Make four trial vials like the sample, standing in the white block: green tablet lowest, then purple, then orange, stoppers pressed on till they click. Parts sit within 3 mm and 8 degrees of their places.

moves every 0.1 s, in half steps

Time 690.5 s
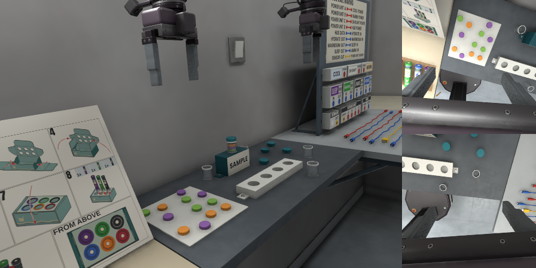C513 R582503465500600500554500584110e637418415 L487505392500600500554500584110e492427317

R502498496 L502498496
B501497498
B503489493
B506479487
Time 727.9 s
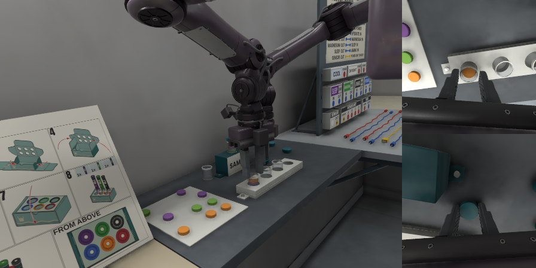C513 R544579466500600500549500587030e607474479 L527569418500600500585500552033e486468365

hold
R500494496 L497498496500500500536
R496478485 L478488491502498501500
R491460469 L456478485504494502500
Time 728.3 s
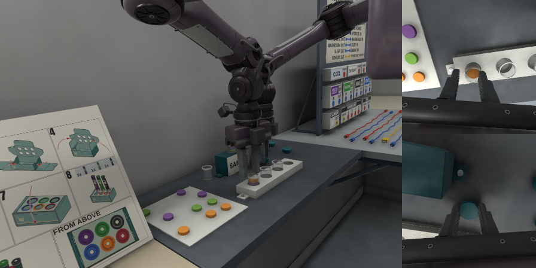C513 R543576464500600500549500587030e607473479 L523567417500600500585500553031e485467363

R482456442 L431482477504492502500
R474460418 L412492470504490502500e476486437
R471468410 L405500466504490502500e479490438
R471474410 L404502468504490502500e487494442
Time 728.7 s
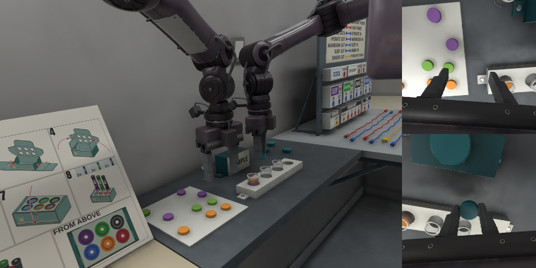C513 R537568446500600500549500587030e600471477 L504566411498600503580500559067e480464349

R471478410 L405506471503490504500e487498445
R472482408 L407508471504490504500e493498452
R472486408 L408510470503490504500
R473492411e439504452 L408510470503490504500
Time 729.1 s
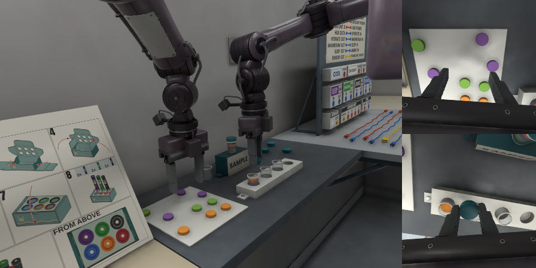C513 R530564426500600500549500587030e587472469 L482568404496600505576500565067e478464337

R479504429 L408514470504490504500
R487512453 L413520472503490504500
R495508479 L434522480503492504500
R502502496 L459520488503494504500
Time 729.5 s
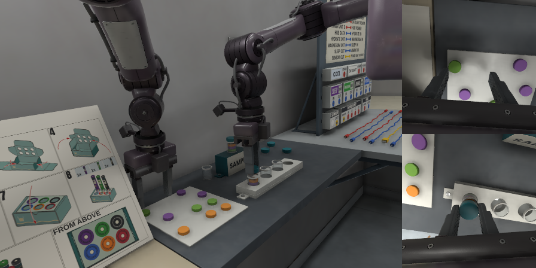C513 R527566417500600500549499587030e580473462 L466572399494600507572500570067e477466331

L482510496
L499502497
hold
hold
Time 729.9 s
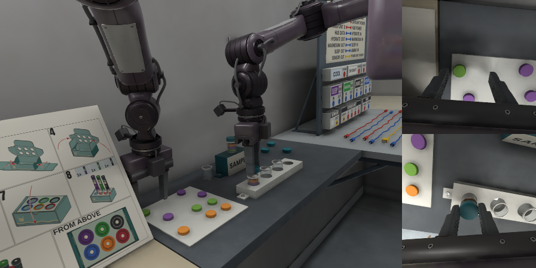C513 R527566418500600500549500587030e580473462 L463574399493599508571500571067e477467330

hold
L502498501
hold
R503498504
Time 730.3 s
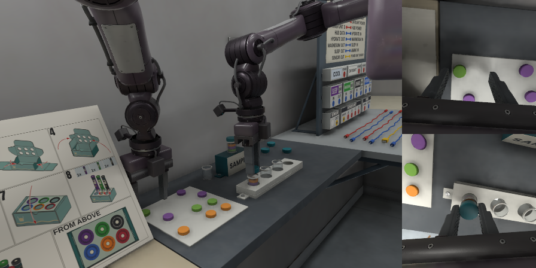C513 R527566418500600500549500587030e580473462 L463574399493599508570500571067e477467330

hold
hold
hold
R503508499
R504514497
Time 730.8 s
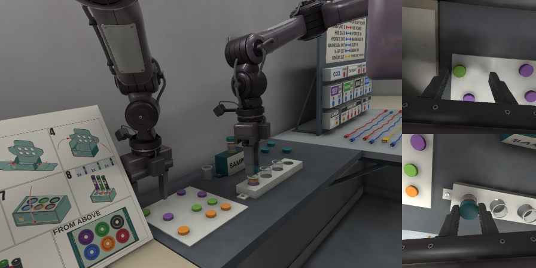C513 R527566418500600500549500587030e580474462 L463574399493599508571500571067e477467330

R504516500
R504514500
R503516499
R503524499
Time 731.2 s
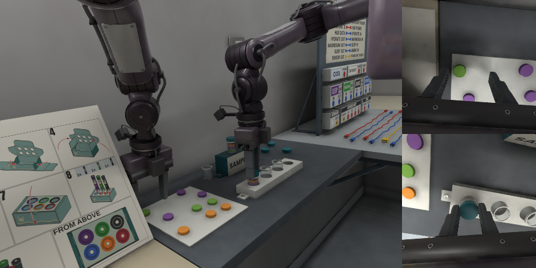C513 R527569418500600500549500587030e580475462 L463574399492599508570500571067e477466330

R504526500
hold
hold
hold
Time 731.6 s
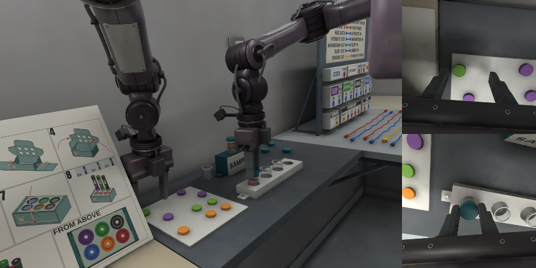C513 R527569418500600500549500587030e580475462 L463574399492599508571500571067e477467330

L502510501
R504520500 L502520501
R504510500 L500518500e500504513
R504500500 L500510500
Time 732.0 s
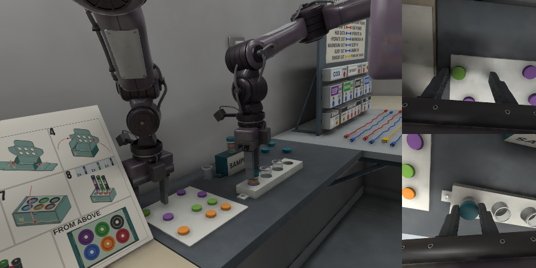C513 R527569418500600500549500587030e580475462 L463577399493599508571500571067e478468332

R504498500 L502502501
hold
hold
R504498500500500500512 L504498500500500500460
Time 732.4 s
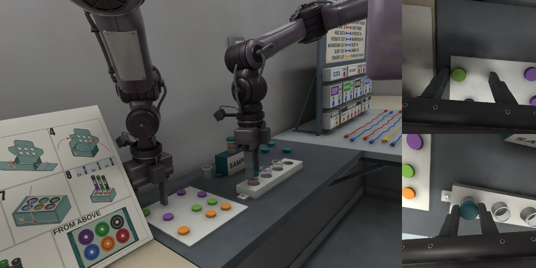C513 R527569418500600500549500587030e580475462 L463578399493599508570500571067e478468332

L503498499500500500460
L503498499500500500460
hold
hold
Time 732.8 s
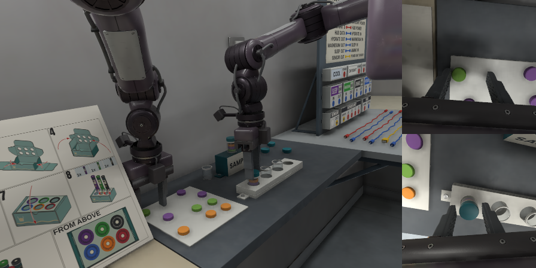C513 R527569418500600500549500587042e580475462 L463578399493599508570500571059e477468332

L502498501500500500469
hold
hold
hold
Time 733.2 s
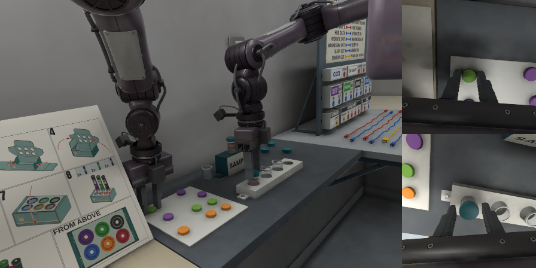C513 R527569418500600500549500587042e580475462 L463578399493599508570500571027e478468332

hold
R503496499 L507496499
R504474500 L523482507499504502500
R507454508e501460507 L545466518499506502497
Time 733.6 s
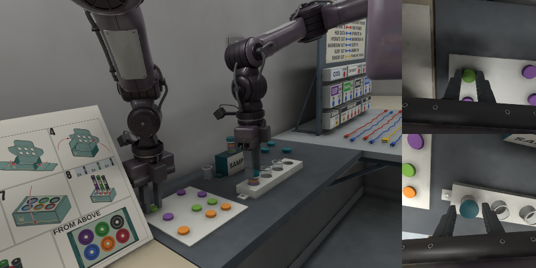C513 R527567418500600500549500587042e580474462 L465577399493599507571500570023e478467332

R517462542e517450524 L571462529500510500500
R526482578e540466540 L590466534500512500500e499488529
R531498594e554484545 L597470539500512500500
R532504597 L598472542500512500500
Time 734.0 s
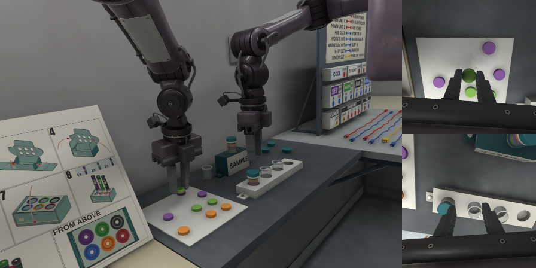C513 R532562432500600500549500587042e589466470 L483569407493599509577500564023e478464337

R531508594 L598478538498512499500
R528508592 L598478538500512500500
R529508590 L599480538500512500500
R530510591e547494521 L600484537500512500500e519500570
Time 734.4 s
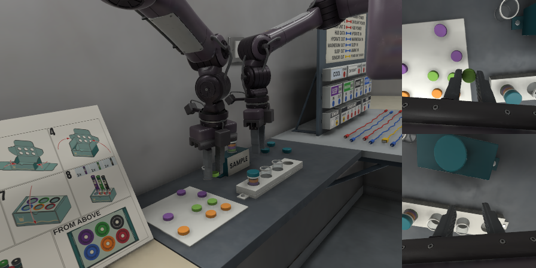C513 R537564451500600500549500587042e601465478 L502565414494599509582500557023e480464349

R531512594e542492519 L599486538500512500500e522498576
R530512593e538498514 L598488540500512500500e528502579
R528512592e531502513 L599496538498512499500e535508578
R529514590 L594504536501512498500
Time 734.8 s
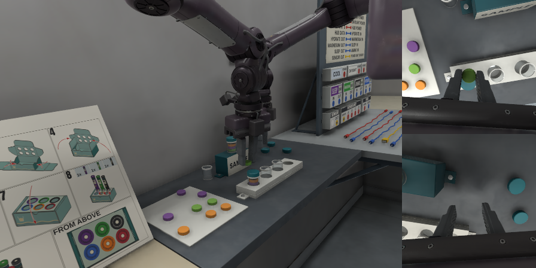C513 R545567474500600500549500587042e611464481 L527562424495599509587500548023e487464366

R530518589 L570516526501510498500
R528520583 L542524514500506500500
R519520565 L520518505
R513520542
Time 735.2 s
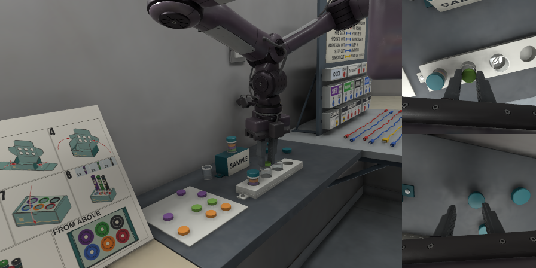C513 R551572493500600499549500587042e615466482 L538566429495599509590500544023e493468375

R507512517
R503502504
hold
hold
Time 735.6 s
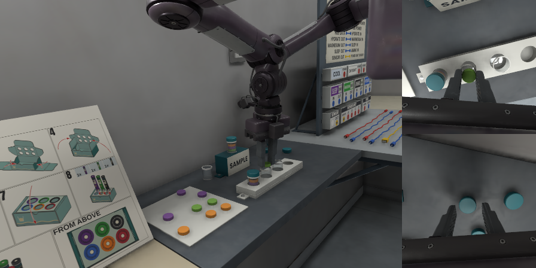C513 R552573496500600500549500587042e615467482 L538567428495599509590500544023e493468375

hold
R500498496
R499498493
R499496493
hold
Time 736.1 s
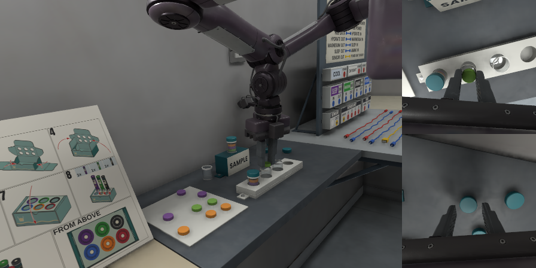C513 R552574495500600500549500587042e615467482 L538567429495599509590500544023e493468375

R499498497
hold
hold
L499504497
L497510496
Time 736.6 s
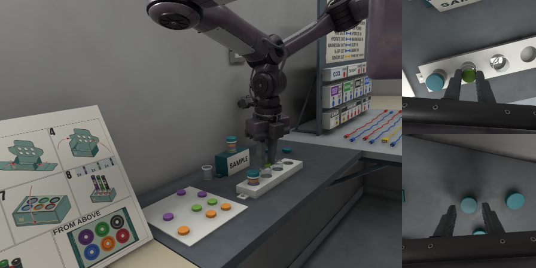C513 R551573495500600500549500587042e615467482 L537567429495599509590500544023e493469375

L499508497
L498504499500500500508
hold
hold
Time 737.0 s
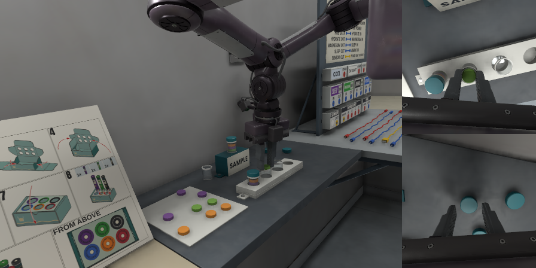C513 R551573495500600500549500587042e615467482 L537569429495599509590500544023e493469375

L502498496
hold
hold
L499496497
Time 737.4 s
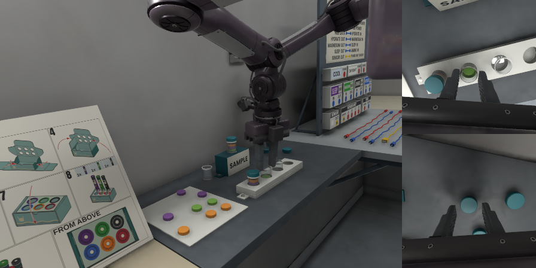C513 R551573495500600500549500587042e615467482 L537568429495599509590500544031e493469375

L492476494
L480454486498500499500e485468481
L457454470e473464460
L432464453496500498500e462472434
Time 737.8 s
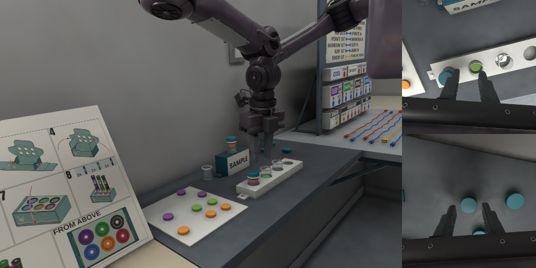C513 R551573495500600500549500587042e615467482 L532561426496600508590500544031e489464370

L417482443e461482422
L413496441496500498500
L415506442496500498500
L417514443496500498500
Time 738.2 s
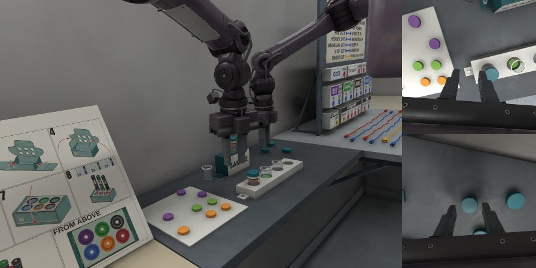C513 R551573495500600500549500587042e615467482 L513559413497600506590500544031e481461351

L416518445496500498500
L416520445496500498500e491500442
L419524444496500500500e494498445
L418526445e497504452
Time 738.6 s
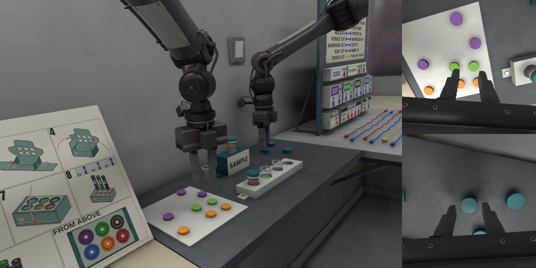C513 R551573495500600500549500587042e615467482 L494564402499600503590500544031e478461336

L419530446496500498500
L422530450496500498500
L439532456
L460528473
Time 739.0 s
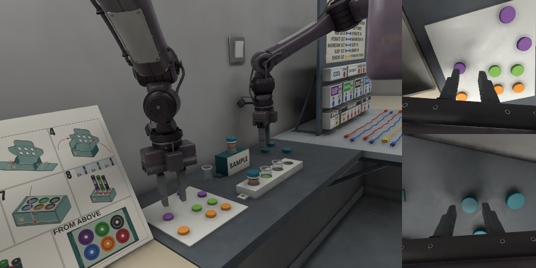C513 R551573495500600500549500587042e615467482 L477571391500600501590500544031e477464326

L482518487498500499500
L496504496
hold
hold
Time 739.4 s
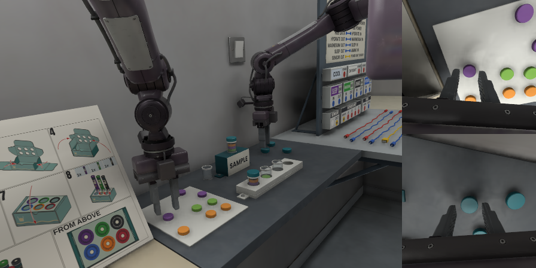C513 R551573495500600500549500587042e615467482 L474574389501600500590499544031e477465326

hold
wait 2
L504498500
hold
hold
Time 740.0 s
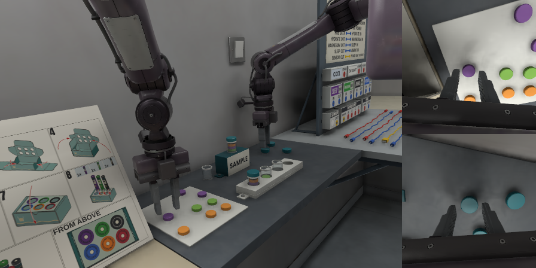C513 R551573495500600500549500587042e615467482 L474574389500600500590500544031e477465326

hold
L503512499
L503524499
L501522498
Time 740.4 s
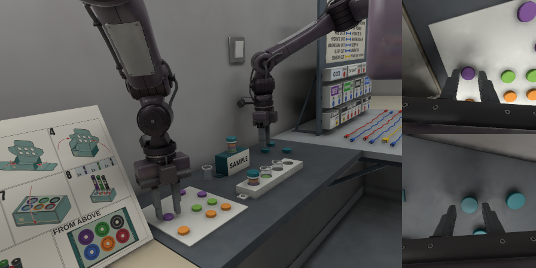C513 R551573495500600500549500587042e615467482 L474577389501600500590500544031e477466327

L500510500
L503504499
hold
hold
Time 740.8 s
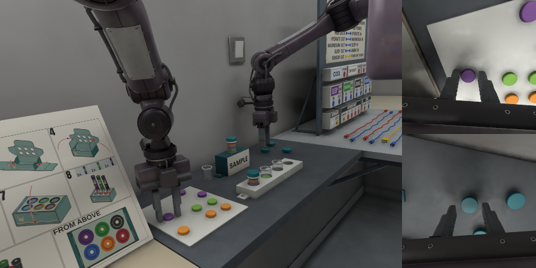C513 R551573495500600500549500587042e615467482 L474579389501600500590500544031e477467328

L501498498501500503489
hold
L503498499500500500500
hold
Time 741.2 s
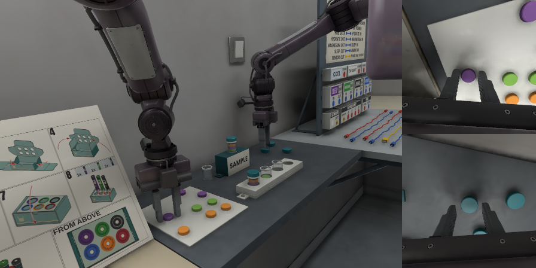C513 R551573495500600500549500587042e615467482 L474578389500600500590500544027e477467327

hold
L501498498
L504496500
L518482509e499488515
L536466522
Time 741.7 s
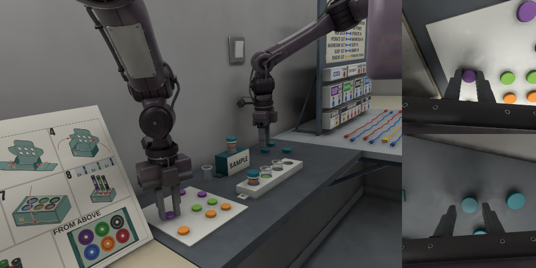C513 R551573495500600500549500587042e615467482 L476577390500600500590500544023e477466328

L558462536
L576466545
L581470549
L582474550e504496564
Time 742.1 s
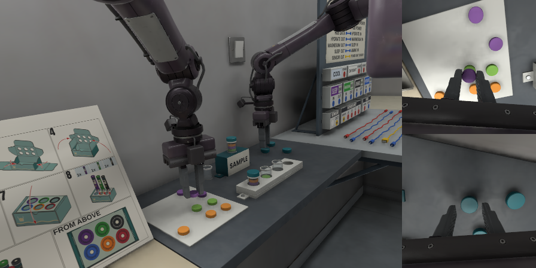C513 R551573495500600500549500587042e615467482 L491569400500600500590500544023e478464336

L584476551e508492569
L582476550e513496572
L582480550e517500573
L584482551
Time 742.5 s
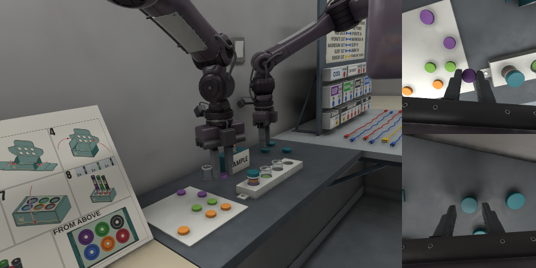C513 R551573495500600500549500587042e615467482 L509565411500600500590500544023e481463351

L584484551
L584488551
L584496551
L580504546e545510576
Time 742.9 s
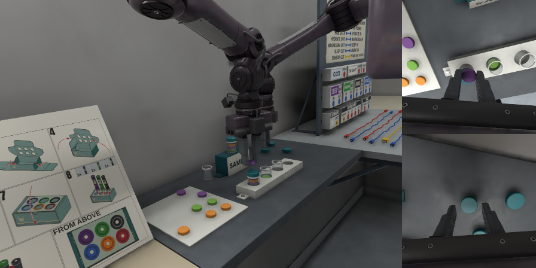C513 R551573495500600500549500587042e615467482 L528562423500600500590500544023e488466368

L559516534
L535524520
L517516506
L503504499
